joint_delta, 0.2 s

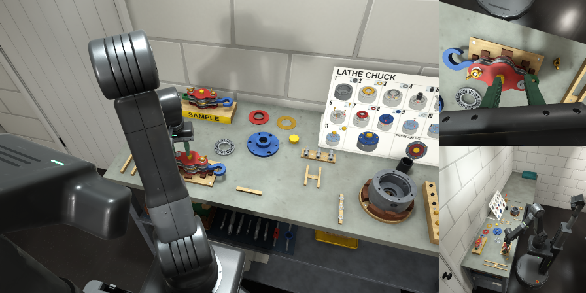R joints -34 27 106 0 47 15, 413 157 123, 0 0 -100, -33 95 0, 37. Torso joints 502. Base. Camera -203 -214 921, 63 23 -75, 28 -96 -7

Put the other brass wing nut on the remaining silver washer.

R478506496500498293497 B500500500
